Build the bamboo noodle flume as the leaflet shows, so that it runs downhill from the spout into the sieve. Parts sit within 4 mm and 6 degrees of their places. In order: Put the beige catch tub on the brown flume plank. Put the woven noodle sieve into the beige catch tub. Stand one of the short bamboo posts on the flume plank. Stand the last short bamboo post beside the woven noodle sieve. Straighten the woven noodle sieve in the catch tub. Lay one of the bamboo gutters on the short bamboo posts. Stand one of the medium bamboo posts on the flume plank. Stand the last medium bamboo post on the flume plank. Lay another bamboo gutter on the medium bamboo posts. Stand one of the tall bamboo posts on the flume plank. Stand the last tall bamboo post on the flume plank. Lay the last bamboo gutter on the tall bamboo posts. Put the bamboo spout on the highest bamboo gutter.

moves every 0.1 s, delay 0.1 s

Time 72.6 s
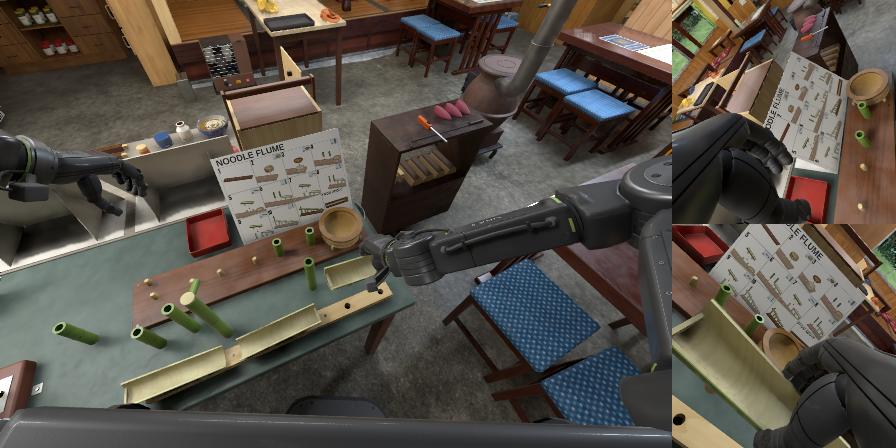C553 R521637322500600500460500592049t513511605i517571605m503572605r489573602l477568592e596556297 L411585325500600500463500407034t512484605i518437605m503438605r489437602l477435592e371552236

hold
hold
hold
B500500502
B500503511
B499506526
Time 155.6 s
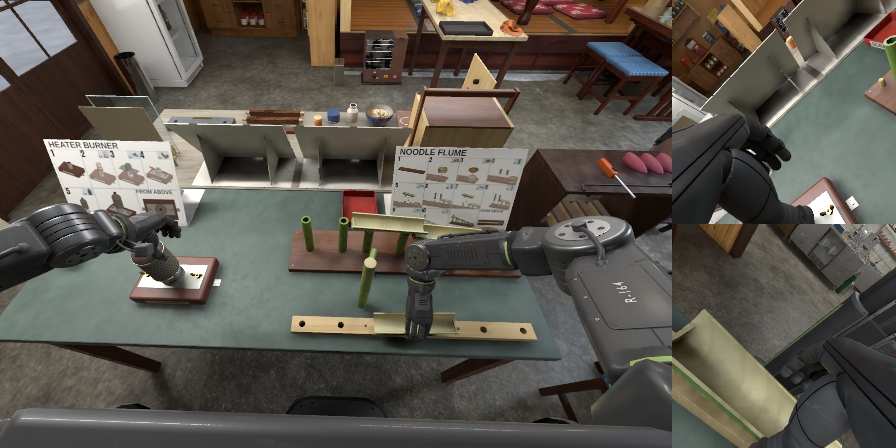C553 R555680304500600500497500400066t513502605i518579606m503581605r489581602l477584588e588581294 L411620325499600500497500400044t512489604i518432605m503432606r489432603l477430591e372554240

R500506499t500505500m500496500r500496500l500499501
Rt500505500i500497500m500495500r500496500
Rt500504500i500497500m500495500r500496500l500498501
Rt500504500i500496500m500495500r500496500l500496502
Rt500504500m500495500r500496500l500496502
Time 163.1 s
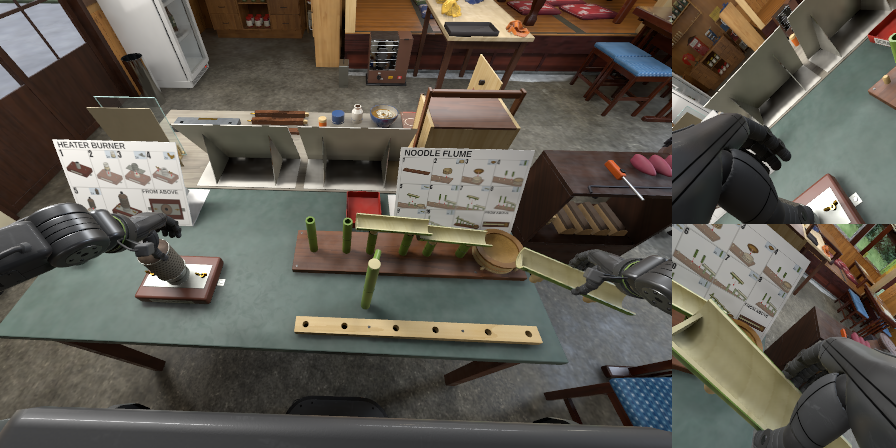C553 R626630311499600500542500591048t513511604i517571605m503572605r489573602l477568592e626558221 L410619325499600500497500400044t512489604i518432605m503432606r489432603l477430591e368554241

B514543531
B516550536
B517556541
B518561544
B519564546
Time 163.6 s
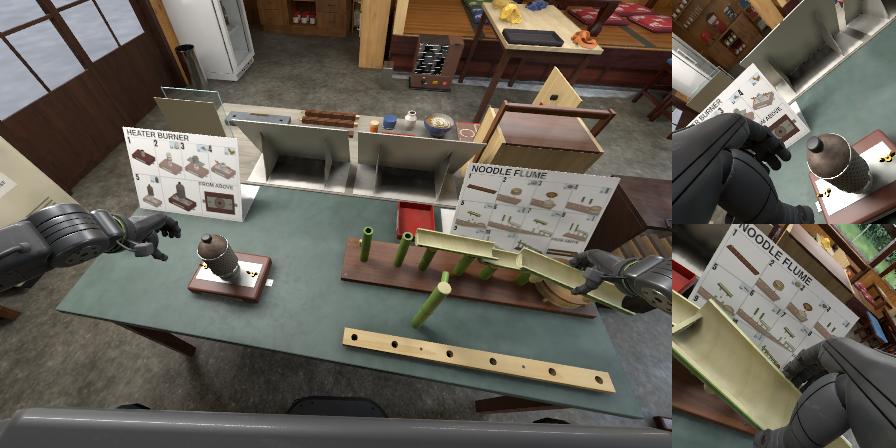C553 R627630310500600500542500591048t513511604i517571605m503572605r489573602l477568592e628557220 L411620325499600500497500400044t512489604i518432605m503432606r489432603l477430591e370554240

B520565547
B520564547
B519562545
B518558542
L501498497500500500500 B516553538
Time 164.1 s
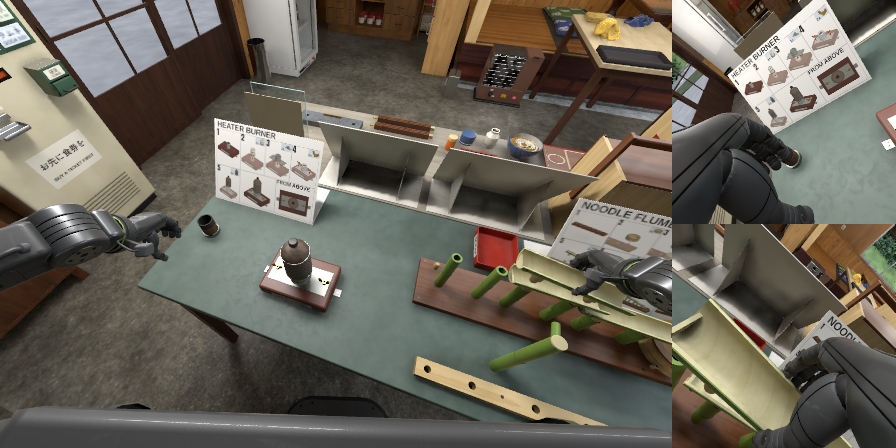C553 R628630310500600500542500591048t513511604i517571605m503572605r489573602l477568592e629557219 L411620325500600500497500400044t512489604i518432605m503432606r489432603l477430591e372554240

L502498497 B514546533
B512537527
B509528521
B506518514
hold
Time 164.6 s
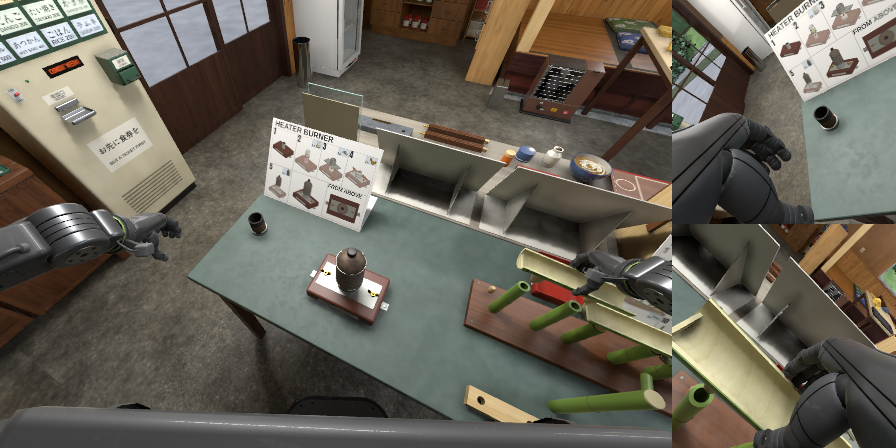C553 R628629310500600500542500591048t513511604i517571605m503572605r489573602l477568592e630557219 L412620325500600500497500400044t512489604i518432605m503432606r489432603l477430591e373554240

hold
hold
hold
hold
hold
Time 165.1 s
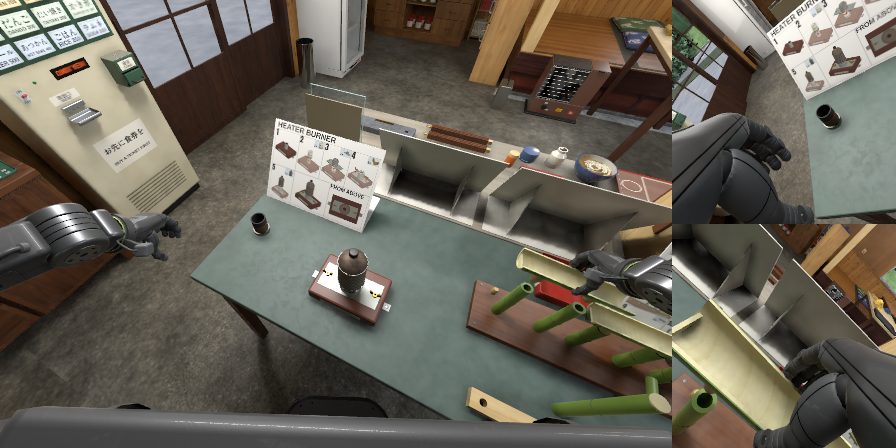C553 R627630311500600500542500591048t513511604i517571606m503572605r489573602l477568592e628558220 L411620325499600500497500400044t512489604i518432605m503432606r489432603l477430591e370554241

hold
hold
R501500498
hold
hold
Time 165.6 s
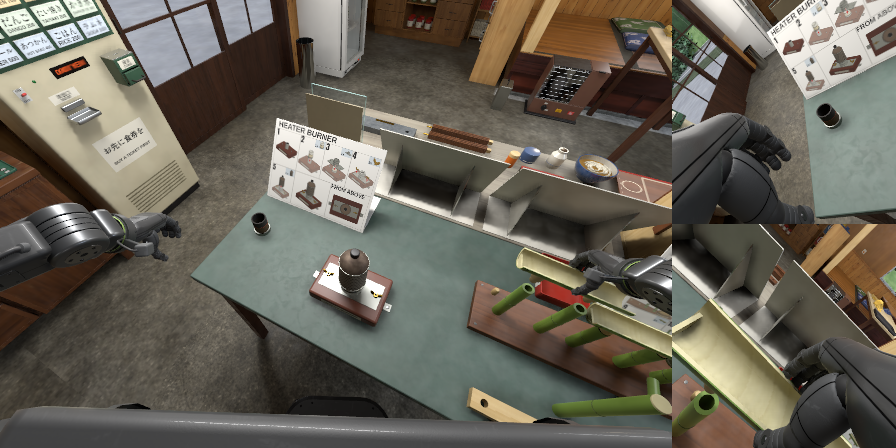C553 R628630310500600500542500591048t513511604i517571606m503572605r489573602l477568592e628558220 L411620325499600500497500400044t512489604i518432605m503432606r489432603l477430591e371554241

hold
R502508497
R505516495500501500500e502494507
R506516495e501496507
hold
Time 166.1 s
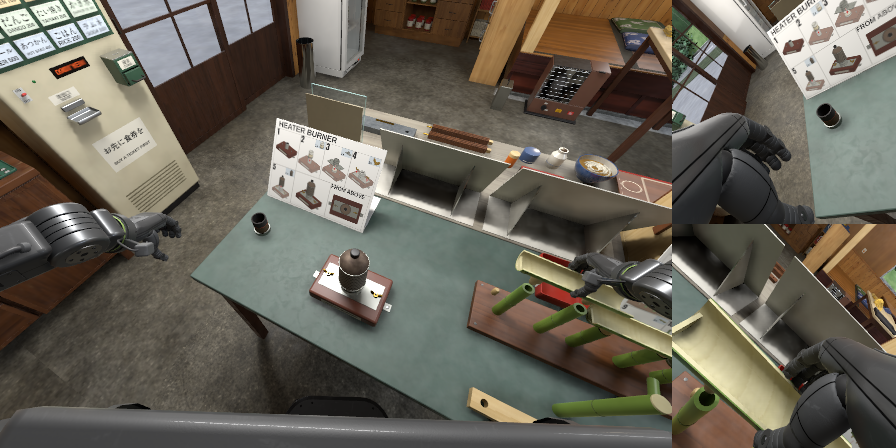C553 R629634310500600500543500590048t513511604i517571605m503572605r489573602l477568592e629556221 L411620325500600500497500400044t512489604i518432605m503432606r489432603l477430591e371554241

hold
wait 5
R499499499
hold
hold
R499499499
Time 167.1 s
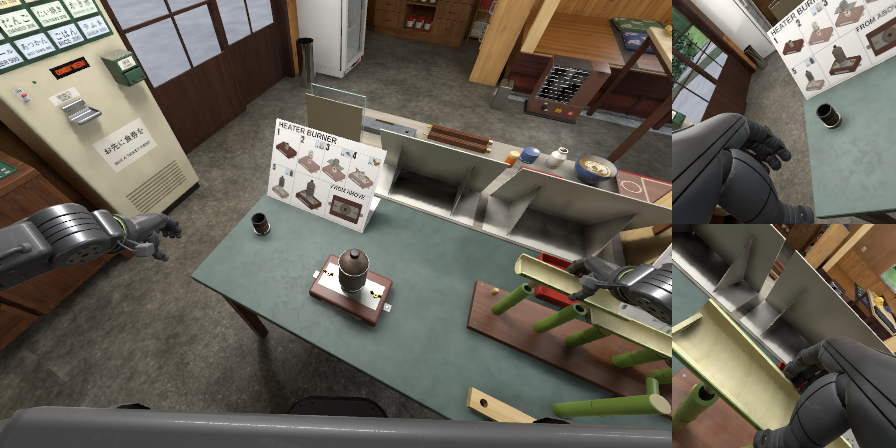C553 R629635310500600500543500590048t513511604i517571605m503572605r489573602l477568592e629557222 L411620325500600500497500400044t512489604i518432605m503432606r489432603l477430591e371554241

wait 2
R500499498
R500498497500500501500
R500499496
R500501497
R500503498
R500505499
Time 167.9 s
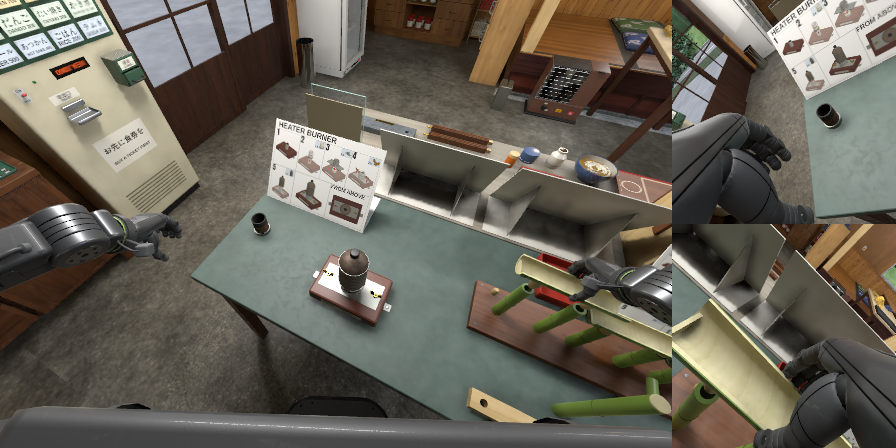C553 R629635309499600500543500590048t513511604i517571605m503572605r489573602l477568592e629557221 L411620325500600500497500400044t512489604i518432605m503432606r489432603l477430591e371554241

R500506499
R500507499
R500507498
R499507498
R499507498
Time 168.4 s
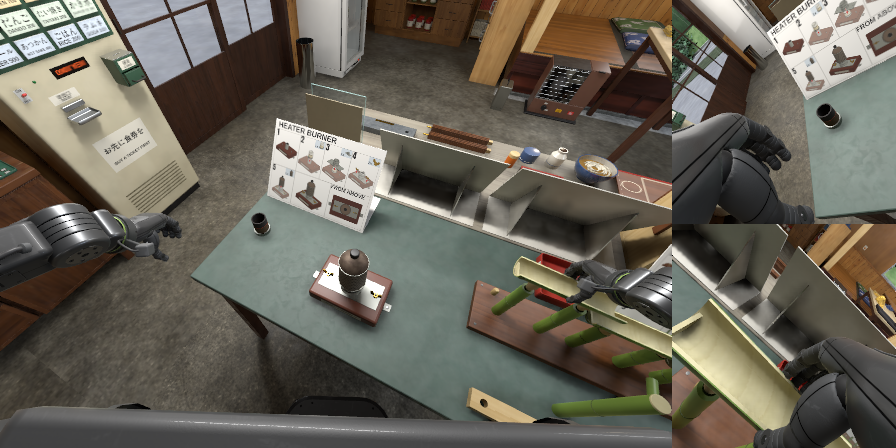C553 R629638309499600500543501590048t513511604i517571605m503572605r489573602l477568592e629557223 L411620325500600500497500400044t512489604i518432605m503432606r489432603l477430591e371554241

R499507499
R500507499e502496508
R500507499
R500507499
R499505499
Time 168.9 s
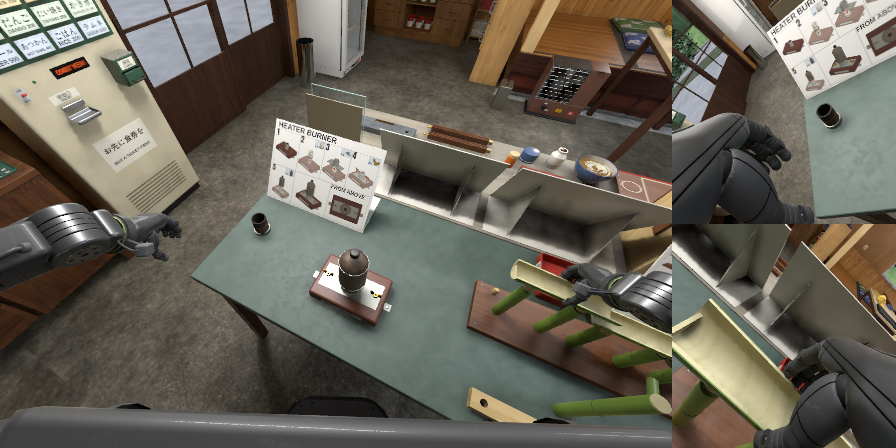C553 R629641309499600500543501590048t513511604i517571606m503572605r489573602l477568592e630556225 L411620325499600500497500400044t512489604i518432605m503432606r489432603l477430591e371554241

R499503499
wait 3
Rt501516498i500491500m501495500r500497501
R500499499t500505500i500497500m500498500r500499500
R500498499t500499500i500501500m500501500r500501500l500501500
R500496499t500499500i500501500m500501500r500502500l500502500e501497501
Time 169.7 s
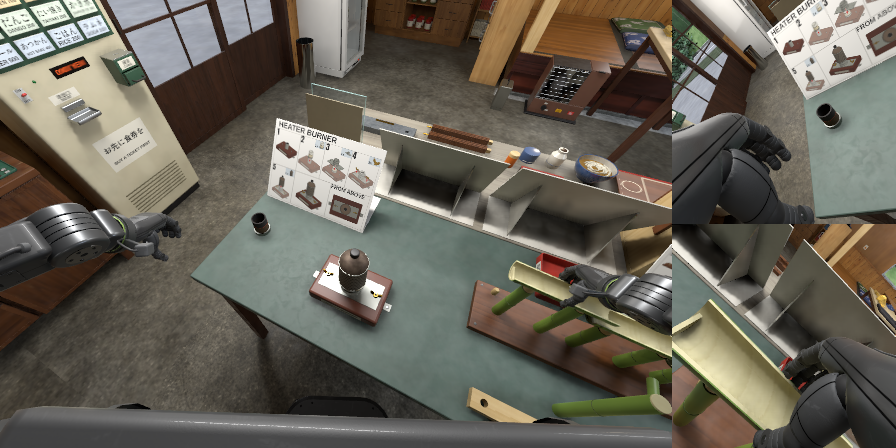C553 R629642309499600500543500590050t513510605i517572606m503572605r489573602l477568592e630555226 L411620325500600500497500400044t512489604i518432605m503432606r489432603l477430591e371554241

R500488499t500499500i500502500m500502500r500502500l500503500
R500479497500502500500t500498500i500502500m500503500r500503500l500503500
R503472492500508500500t500492500i500506500m500506500r500506500l501505500
R507471486500516500500t500487500i500511500m500509500r500509500l501509498
R512476479500521500500t500490500i500508500m500506500r500505500
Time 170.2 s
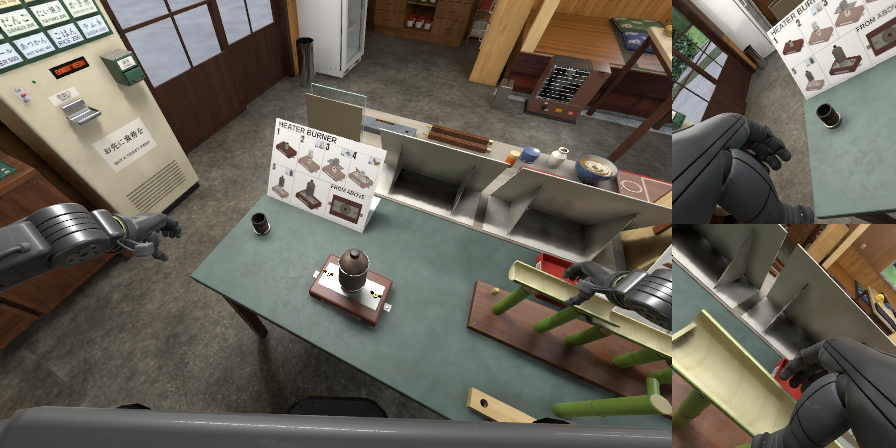C553 R630636308499600500547500588061t513504605i517577606m503578605r489579602l477574592e629554221 L411620325500600500497500400044t512489604i518432605m503432606r489432603l477430591e371554240

R515483475500524500500t500496500i500502500m500502500l500507497
R516489473500525500500i500498500
R516493473500525500500
R515496474500525500500
R516497474500525499500
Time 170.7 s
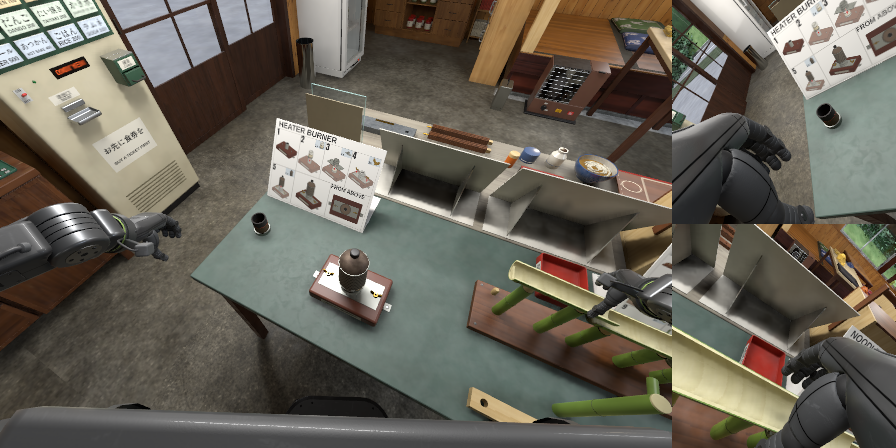C553 R636630299499600500573500569073t513497605i517582606m503582605r489583602l477581589e627554213 L411620325500600500497500400044t512489604i518432605m503432606r489432603l477430591e371554241

R515498474500525499500
R515498474499525499500
R514498475499525500500e497504491
R514498475499525500500
R513499475500525500500
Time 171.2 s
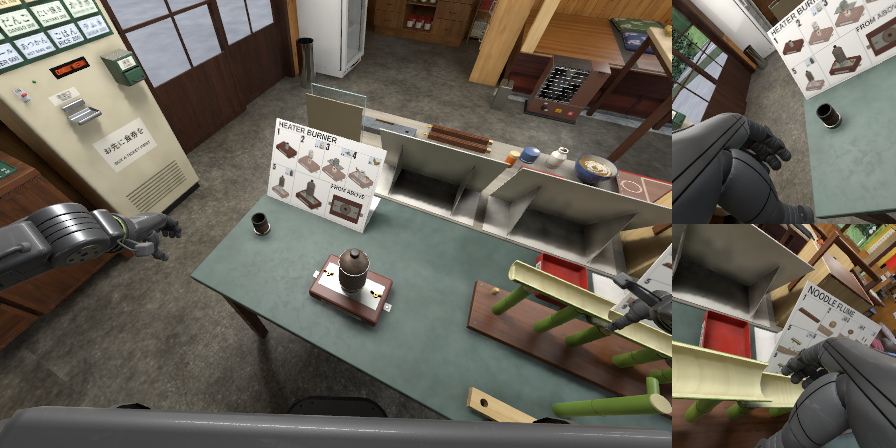C553 R642629289499600500591500540073t513497605i517582606m503582605r489583602l477581589e626554209 L411620325500600500497500400044t512489604i518432605m503432606r489432603l477430591e371554241

R512499475500525500500
R510499474500525500500e500493498
R509498473499525500500e501489500
R507498472499525500500e501488500
R505497472499525499500e499487501
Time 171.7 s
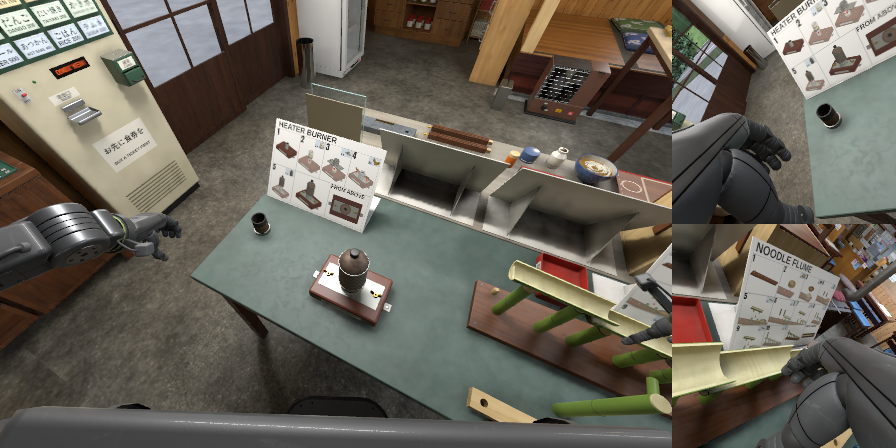C553 R646629279499600501600501507073t513497605i517582606m503582605r489583602l477581589e626552208 L411620325500600500497500400044t512489604i518432605m503432606r489432603l477430591e371554241

R502497472499525499500e500487501
R499497471499525499500e500486501
R494497471500525500500e500480505
R490497471500525500500e501472510
R485496472500525500500e501467516
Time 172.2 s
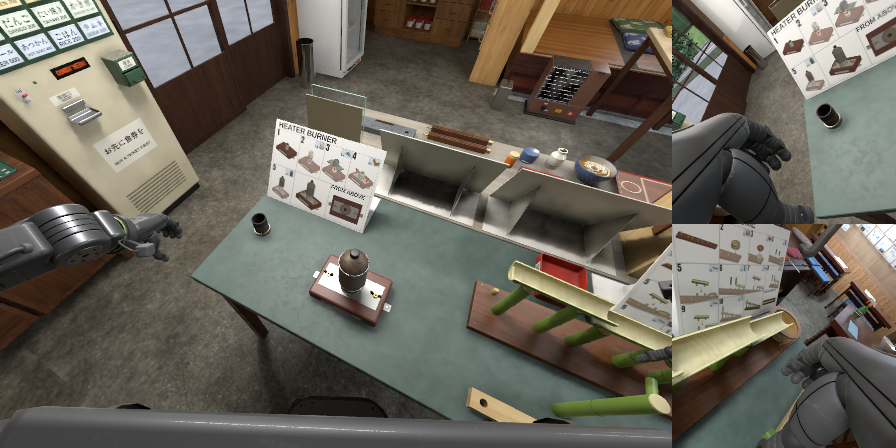C553 R646628268500600501596500473073t513497605i517582606m503582605r489583602l477581589e626546208 L411620325499600500497500400044t512489604i518432605m503432606r489432603l477430591e371555241

R480496473499525500500e501466519
R476496475499525500500e501467522
R473496478499523500500e500472523
R479497484499517501500e500480517
hold
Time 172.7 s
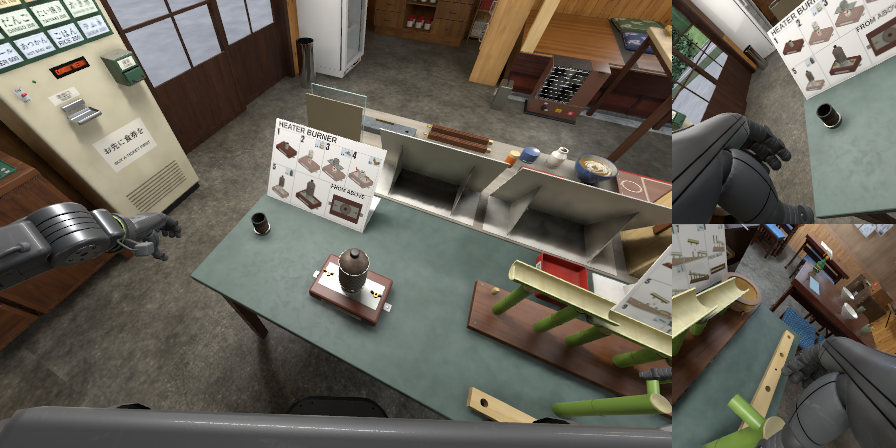C553 R638626258501600500582500443073t513497605i517582606m503582605r489583602l477581589e626533216 L411620325499600500497500400044t512489604i518432605m503432606r489432603l477430591e371554241

hold
R498500498
R499500499500500500500
hold
R500500499
R500501499t500501500i500499500m500498500r500497500l499497501
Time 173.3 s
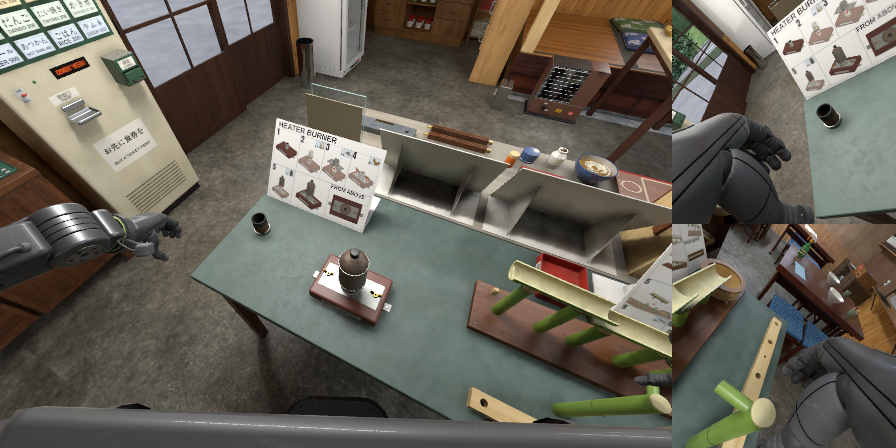C553 R636626257500600500579500439073t513497605i517582606m503582605r489583602l477581589e626532217 L411620325500600500497500400044t512489604i518432605m503432606r489432603l477430591e371554241

R501506498500501500500t500504500i500497500m500495500r500495500l499495502
R502511497500502500500r500495500l500495502e502503508
R502518497500503500500t500503500i500497500m500495500r500495500l500495501e504505514
R501522498t500503500i500497500m500495500r500495500l500496500e505506518
R500522499t500503500m500495500r500495500e505507517
